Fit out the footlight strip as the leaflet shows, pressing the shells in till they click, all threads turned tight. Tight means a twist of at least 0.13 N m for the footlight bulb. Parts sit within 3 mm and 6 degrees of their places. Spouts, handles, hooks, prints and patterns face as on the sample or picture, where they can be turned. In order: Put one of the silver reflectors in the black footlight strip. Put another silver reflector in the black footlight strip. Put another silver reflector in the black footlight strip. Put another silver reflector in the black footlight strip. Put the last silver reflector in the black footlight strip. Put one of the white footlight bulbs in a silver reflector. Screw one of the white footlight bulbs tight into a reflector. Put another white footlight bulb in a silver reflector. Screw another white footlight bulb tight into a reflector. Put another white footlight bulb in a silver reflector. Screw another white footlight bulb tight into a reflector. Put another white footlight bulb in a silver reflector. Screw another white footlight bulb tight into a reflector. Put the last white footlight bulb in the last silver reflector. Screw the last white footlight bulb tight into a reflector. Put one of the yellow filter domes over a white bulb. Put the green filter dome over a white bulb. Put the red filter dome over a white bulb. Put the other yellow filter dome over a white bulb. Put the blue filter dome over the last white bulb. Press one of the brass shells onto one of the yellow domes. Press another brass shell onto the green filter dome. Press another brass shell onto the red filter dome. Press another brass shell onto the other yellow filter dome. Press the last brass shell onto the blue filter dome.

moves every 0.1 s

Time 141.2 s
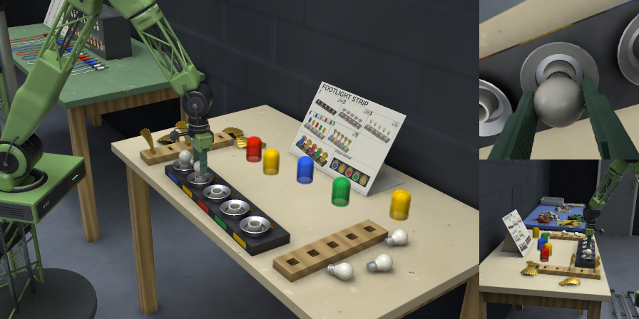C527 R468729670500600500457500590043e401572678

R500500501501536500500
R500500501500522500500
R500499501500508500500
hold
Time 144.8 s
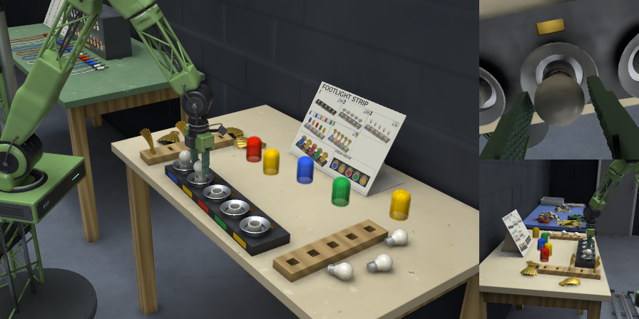C527 R468729670500600500564500423055e401572678

R500500500500461500500
R500500500500461500500
R500500500500461500500
R500500500500462500500
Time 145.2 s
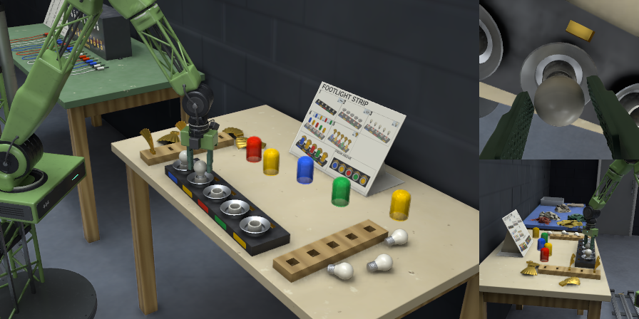C527 R468729670500600501596500472055e401572678

R500500500500462500500
R500500500500461500500
R500500500500461500500
R500500500500461499500
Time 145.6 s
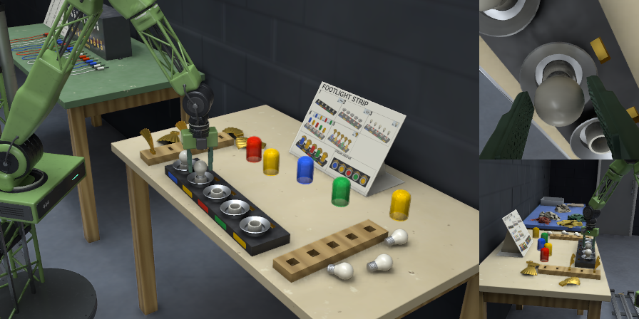C527 R468729670500600500595500530055e401572678

R500500500500461499500
R500500500500464500500
R500500500500478500500
hold
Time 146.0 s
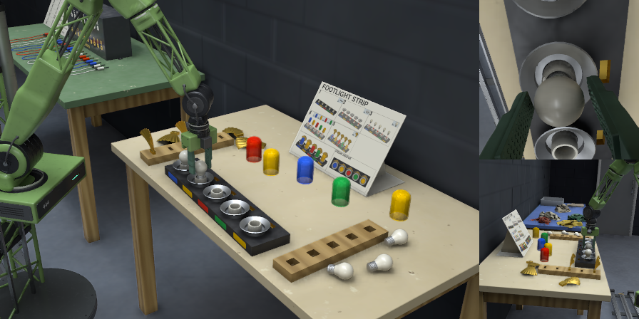C527 R468729670500600501575500566055e401572678

R500500500500499500500
hold
R500500500500500500486
hold
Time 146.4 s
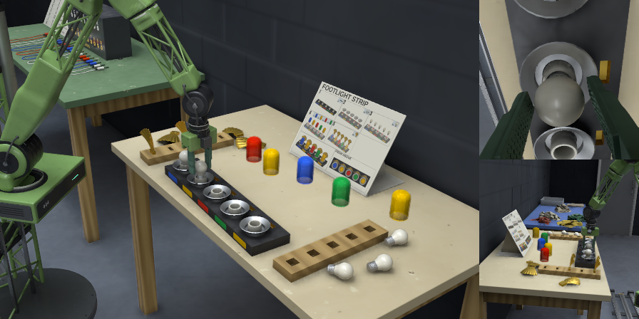C527 R468729670500600501574500567053e401572678

hold
hold
R500500500500503500500
R500500500500517500500
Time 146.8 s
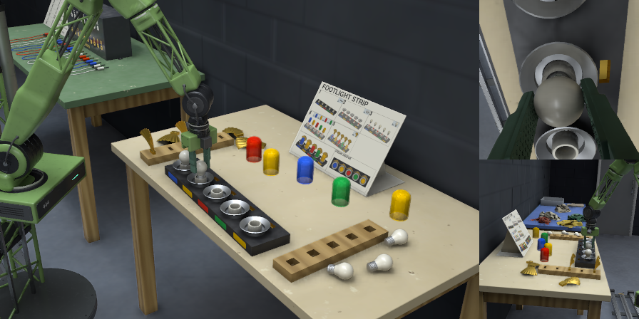C527 R468729670500600500578500563043e401572678

R500500500500531500500
R500500500500538500500
R500500500500539500500
R500500500500539500500
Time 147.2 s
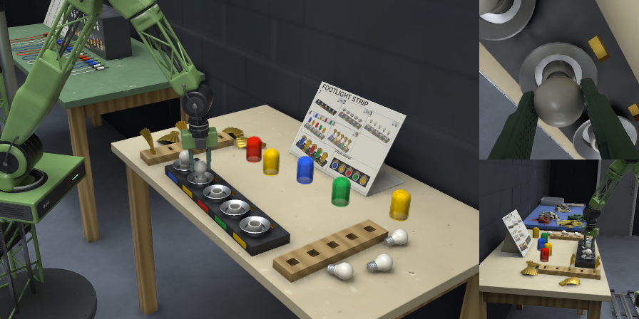C527 R468729670500600500599500511043e401572678

R500500500500539500500
R500500500500539500500
R499500500500539501500
R499500500500539501500
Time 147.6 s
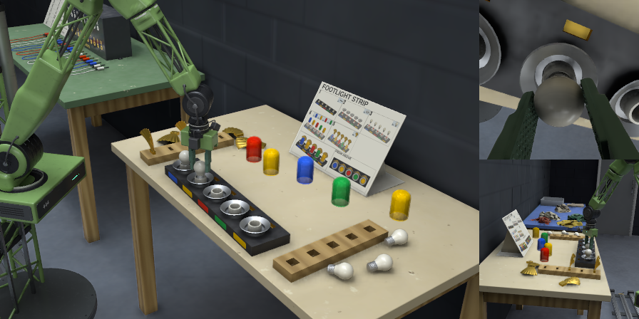C527 R468729670500600500592500460043e401572678

R499500500500539500500
R499500500500539500500
R499500500500539500500
R499500500500539500500
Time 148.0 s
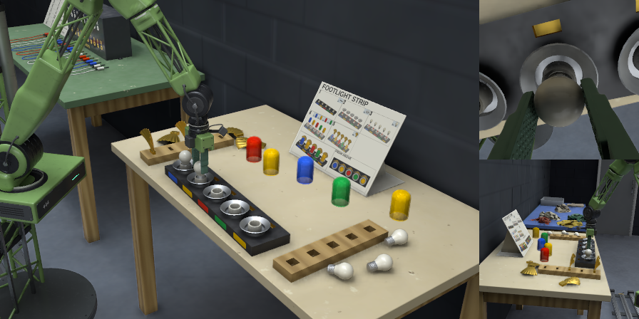C527 R468730670501600500547500412043e401572678

R499500500500539501500
R499500500500538501500
R499500500500538500500
R499500500500539500500
